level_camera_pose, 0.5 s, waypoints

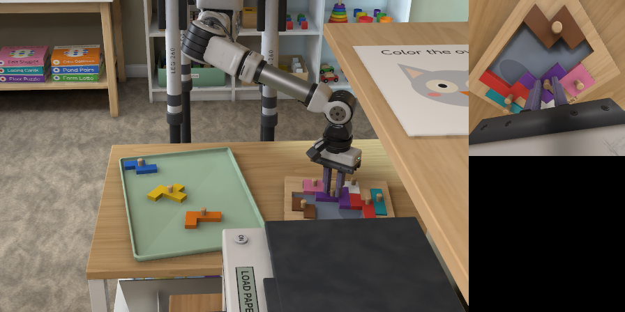R 249 864 1339, 1 100 0, -82 0 57, 21. Base. Camera 903, 0 50 87, 100 -1 0
R562716585501600500418500557021 B500500500

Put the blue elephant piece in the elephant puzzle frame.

R558703586501600500418501557028
